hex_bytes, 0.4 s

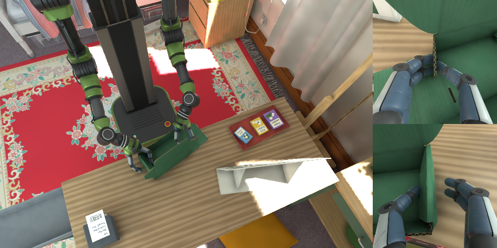R -188 1300 380, 48 61 -63, -79 0 -61, 46, tips 0 -37 146, 12 27 146, -12 26 146. L 15 1307 489, 20 63 -75, -97 1 -24, 0, tips 0 6 142, 12 -9 145, -12 -7 144. Base. Camera 2198, 1 91 42, 100 -1 0

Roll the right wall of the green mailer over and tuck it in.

8C97FD8F27FE8537FEAB48008667F0800800800800800800800800800800800800FFF800800800800800800800800800800800800
